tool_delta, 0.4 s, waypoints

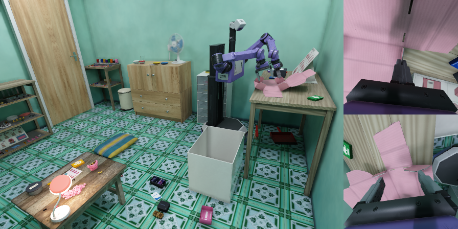R 745 414 1559, 34 93 -12, -83 35 43, 90. L 942 452 1721, 33 94 -12, 34 1 94, 2. Base. Camera 950, -3 40 91, 100 7 0

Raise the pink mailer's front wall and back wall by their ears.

R500508504498501485500 L527500510500464501499 B500500500
